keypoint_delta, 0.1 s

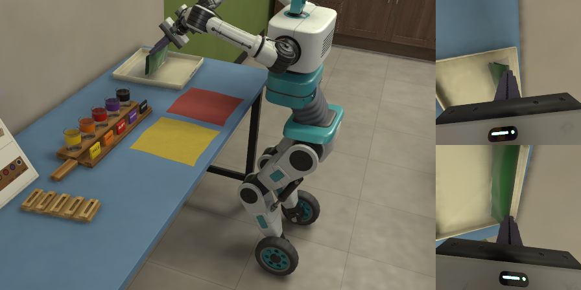R -194 828 2166, -67 71 20, -68 -70 20, 2. L -248 828 1983, -68 71 19, -68 -70 20, 2. Base. Camera 961, 2 55 83, 100 -4 0

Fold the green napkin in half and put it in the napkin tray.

R499502502495497500502503498 L498502501504503499498497500 B500500500
